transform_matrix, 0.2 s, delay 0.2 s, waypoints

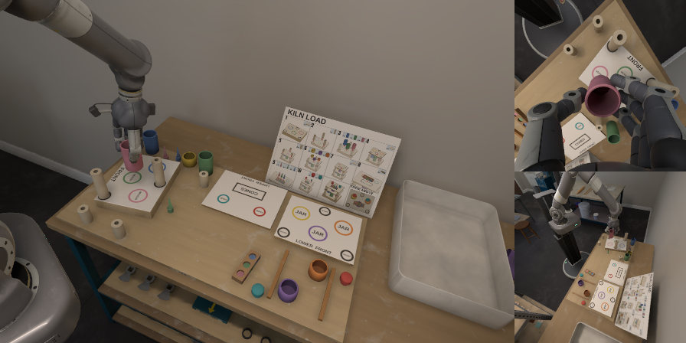R 459 335 1073, -15 5 -99, 31 95 0, 48, tips 0 -33 175, 30 25 176, 0 38 179, -30 25 177. Base. Camera 174 -448 1711, 54 50 -67, 73 -68 8
matrix: -0.939 0.309 -0.148 0.459 0.305 0.951 0.050 0.335 0.156 0.001 -0.988 1.073; gripper: 0.048; thumb: 0.000 -0.033 0.175; index: 0.030 0.025 0.176; middle: 0.000 0.038 0.179; ring: -0.030 0.025 0.177
base: 0.000 0.000 0.000

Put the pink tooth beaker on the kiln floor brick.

matrix: -0.927 0.342 -0.153 0.458 0.338 0.940 0.056 0.339 0.163 0.001 -0.987 1.016; gripper: 0.034; thumb: 0.000 -0.025 0.174; middle: 0.000 0.025 0.176
